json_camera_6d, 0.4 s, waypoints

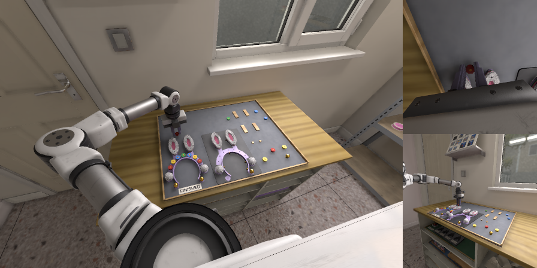R -130 -9 754, 0 66 76, 93 -27 23, 20. Base. Camera 598, 0 -66 -75
{"arm": {"position": [-0.130, -0.009, 0.754], "rotation": [-0.358, -0.705, 0.612, 0.934, -0.271, 0.233], "gripper": 0.020}, "base": [0.000, 0.000, 0.000]}

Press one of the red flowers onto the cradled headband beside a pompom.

{"arm": {"position": [-0.070, -0.018, 0.709], "rotation": [-0.177, -0.743, 0.646, 0.984, -0.135, 0.116], "gripper": 0.000}, "base": [0.000, 0.000, 0.000]}
